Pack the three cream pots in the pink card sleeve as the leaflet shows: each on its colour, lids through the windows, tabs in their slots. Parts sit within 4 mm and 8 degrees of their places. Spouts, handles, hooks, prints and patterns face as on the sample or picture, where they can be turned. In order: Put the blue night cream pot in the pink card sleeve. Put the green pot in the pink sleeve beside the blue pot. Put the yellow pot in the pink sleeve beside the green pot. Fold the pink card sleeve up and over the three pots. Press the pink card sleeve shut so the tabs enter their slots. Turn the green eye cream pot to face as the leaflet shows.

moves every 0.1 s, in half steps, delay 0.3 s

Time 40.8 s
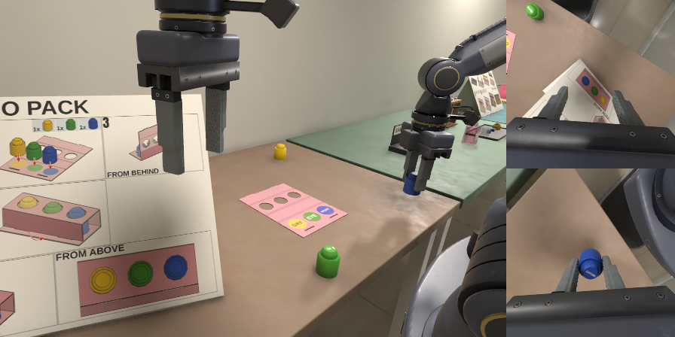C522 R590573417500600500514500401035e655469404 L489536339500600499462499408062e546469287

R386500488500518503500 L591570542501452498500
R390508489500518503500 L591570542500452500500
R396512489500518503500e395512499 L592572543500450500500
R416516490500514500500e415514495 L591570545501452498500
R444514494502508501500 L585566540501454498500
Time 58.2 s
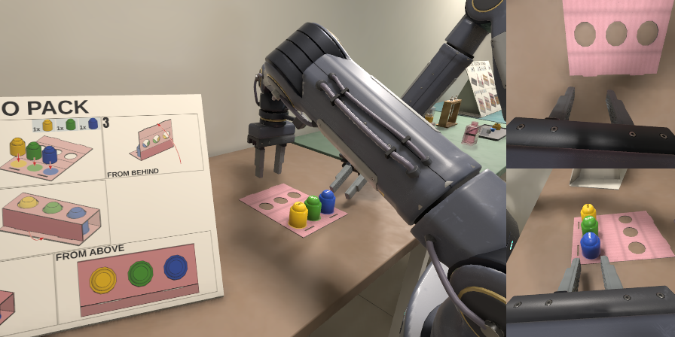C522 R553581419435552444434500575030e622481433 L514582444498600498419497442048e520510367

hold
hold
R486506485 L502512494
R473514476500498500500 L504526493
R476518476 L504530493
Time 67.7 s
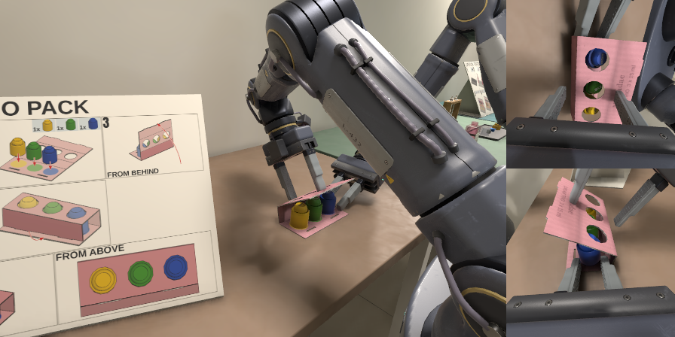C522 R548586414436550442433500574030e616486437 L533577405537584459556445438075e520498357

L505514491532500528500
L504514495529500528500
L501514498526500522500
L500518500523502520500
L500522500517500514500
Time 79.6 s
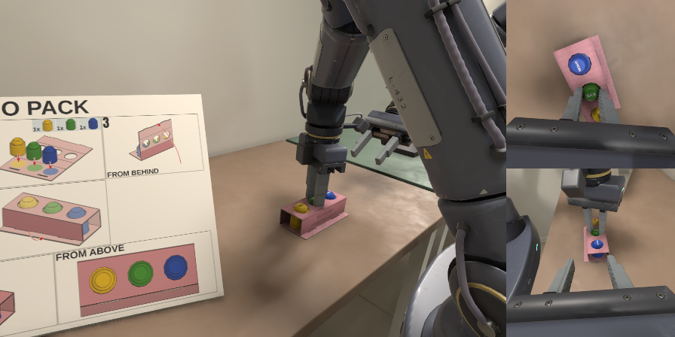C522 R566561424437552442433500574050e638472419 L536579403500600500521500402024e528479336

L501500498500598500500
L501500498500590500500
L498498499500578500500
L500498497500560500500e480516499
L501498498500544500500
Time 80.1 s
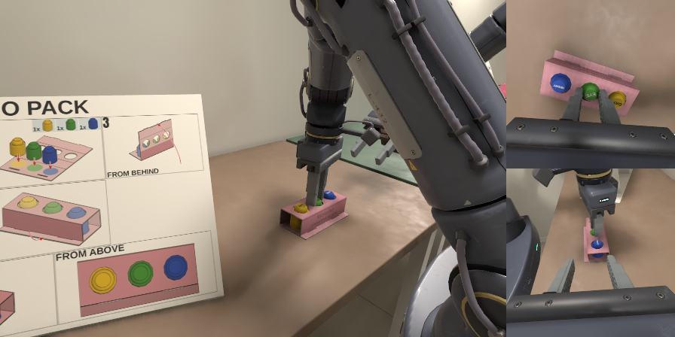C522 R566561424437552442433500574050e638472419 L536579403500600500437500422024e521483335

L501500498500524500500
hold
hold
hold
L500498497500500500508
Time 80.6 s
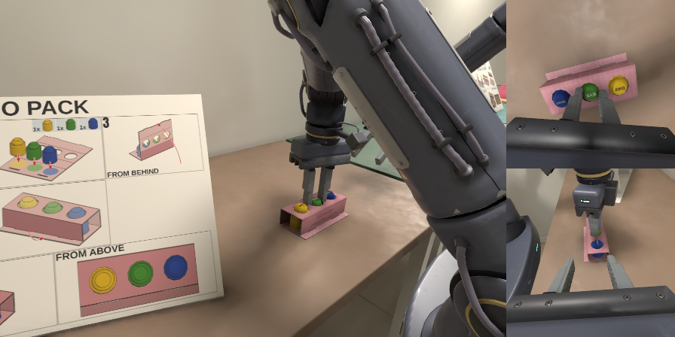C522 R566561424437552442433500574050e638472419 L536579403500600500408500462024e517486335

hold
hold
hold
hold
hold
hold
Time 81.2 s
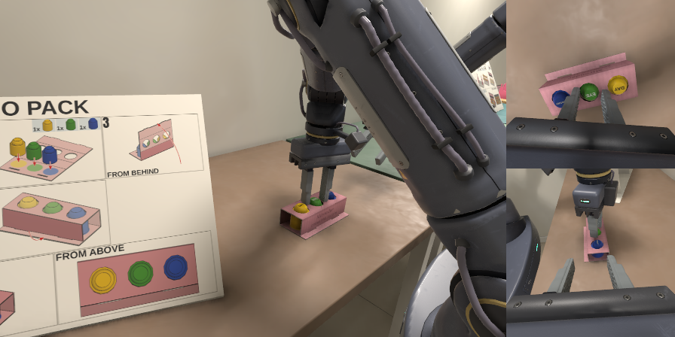C522 R566561424437552442433500574050e638472419 L536578403500600500408500462032e517486335

hold
L501496498
L501490498
L501480498
L500470497
L501458498500500500540
L501450498500500500540
L501444498500500500540
L501446498500500500540
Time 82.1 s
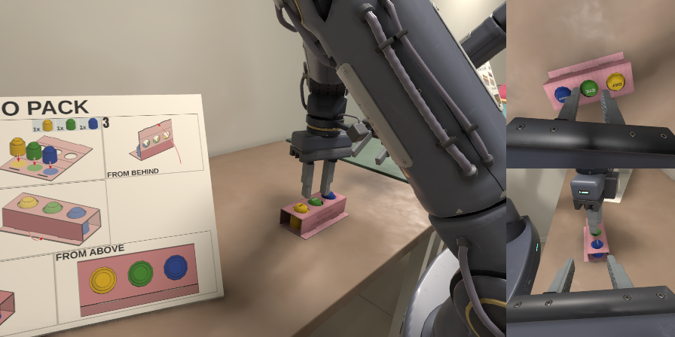C522 R566561424437552442433500574050e638472419 L536574402500600499408500462032e517485333

L501450498500500500540
L501462498
L500474497
hold
hold
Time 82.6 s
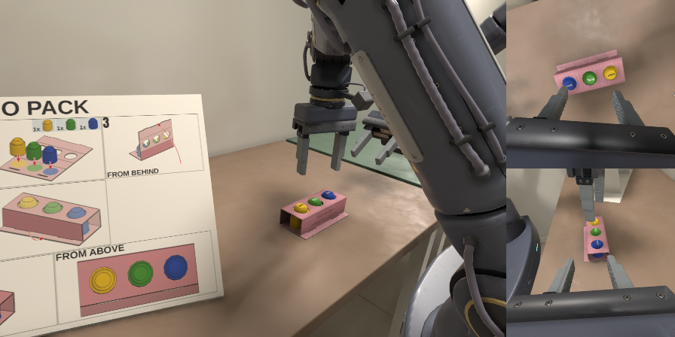C522 R566561424437552442433500574050e638472419 L536561403500600499408500462075e520481329

L501500498
hold
hold
hold
hold
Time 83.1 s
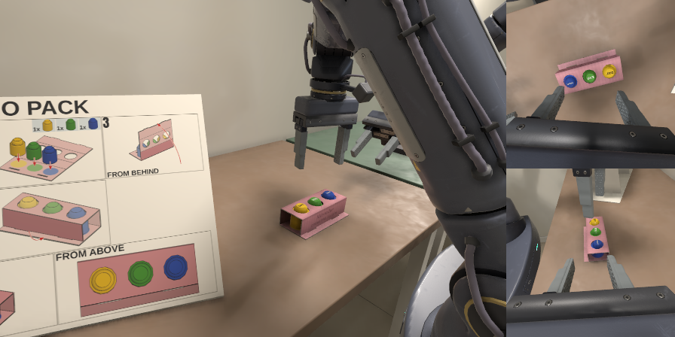C522 R566561424437552442433500574050e638472419 L536559403500600499408500462079e521480328

hold
hold
hold
hold
hold
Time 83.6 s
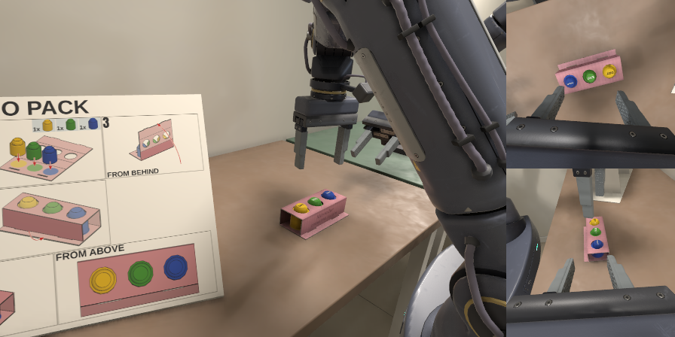C522 R566561424437552442433500574050e638472419 L536559403500600499408500462079e521480328

done
